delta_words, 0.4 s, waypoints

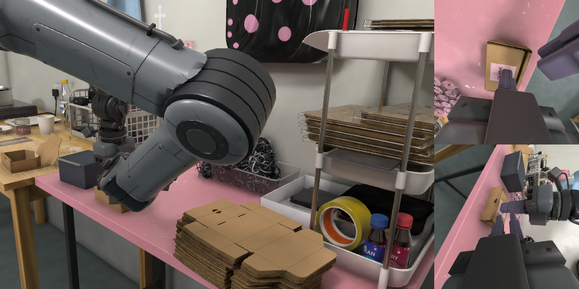R -227 325 816, -29 37 88, -12 -93 35, 16. L -246 363 894, 4 100 4, -65 6 -76, 0. Base. Camera 415, 1 27 96, 100 -3 0

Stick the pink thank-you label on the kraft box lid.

R right 0 tipaway 0 L down 6 near 1 tipaway 3 tipright 3 B500500500
